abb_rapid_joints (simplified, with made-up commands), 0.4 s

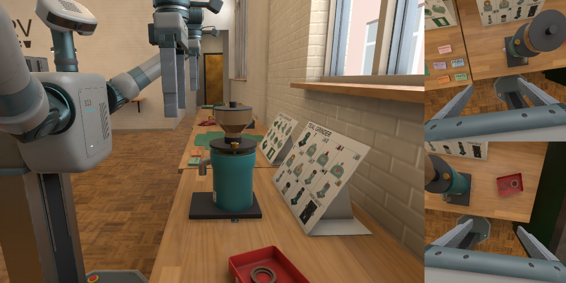R joints 139 55 -104 119 126 -100 63, 431 -291 393, 0 0 -100, 0 -100 0, 128. L joints 127 43 -87 115 -53 103 -103, 436 199 417, 1 0 -100, 0 -100 0, 128. Torso joints 602. Base. Camera 508 -823 449, -1 97 -24, 100 0 -2
T_ROB_R: MoveAbsJ [138.6,55.0,-104.4,118.5,126.2,-99.9,63.0], v10, fine, tool0;
T_ROB_R: g_MoveTo 128.0;
T_ROB_L: MoveAbsJ [127.2,43.4,-86.6,115.4,-52.8,102.9,-102.5], v10, fine, tool0;
T_ROB_L: g_MoveTo 128.0;
Set_torso [601.8];
Set_base [0.0,0.0,0.0];

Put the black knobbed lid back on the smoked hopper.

T_ROB_R: MoveAbsJ [138.6,55.0,-104.5,118.5,126.2,-99.9,63.0], v10, fine, tool0;
T_ROB_L: MoveAbsJ [127.3,44.6,-86.4,116.2,-52.2,103.7,-102.7], v30, fine, tool0;
Set_base [0.0,-0.1,0.0];
